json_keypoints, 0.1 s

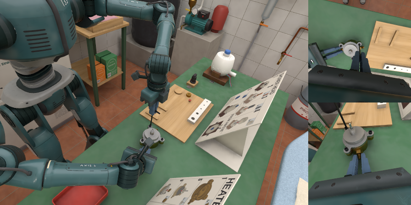R 495 -10 18, -10 79 -60, 99 13 0, 11. L 459 91 135, 2 0 -100, 21 98 0, 4. Base. Camera 640 -383 652, -26 68 -68, 88 46 12
{"right": {"points": [507.9, -104.9, 89.7, 479.9, -11.6, 17.9, 510.9, -7.6, 17.8]}, "left": {"points": [456.4, 91.7, 254.9, 461.5, 103.3, 135.0, 456.4, 79.5, 134.9]}, "base": [0.0, 0.0, 0.000]}

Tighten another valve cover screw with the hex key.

{"right": {"points": [507.8, -104.8, 90.1, 485.4, -11.0, 18.0, 505.2, -8.4, 18.0]}, "left": {"points": [457.4, 90.8, 256.6, 455.7, 100.5, 136.6, 461.9, 81.4, 136.6]}}
